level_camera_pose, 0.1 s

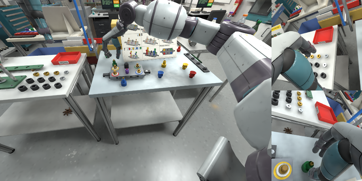R -146 293 616, 0 100 0, -93 0 37, 41, tips 22 27 154, 34 89 155, 9 89 154. L -332 109 409, 0 100 0, 62 0 -78, 119, tips 22 14 152, 30 -130 154, 6 -130 154. Base. Camera 374, 0 71 71, 100 0 0
R464573404500600500407500537041t500500500i500500500m500500500 L417527352500600500562500422119t500500500i500500500m500500500 B500500500

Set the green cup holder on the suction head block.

R464574404500600500407500537038t500504500i500498500m500498500
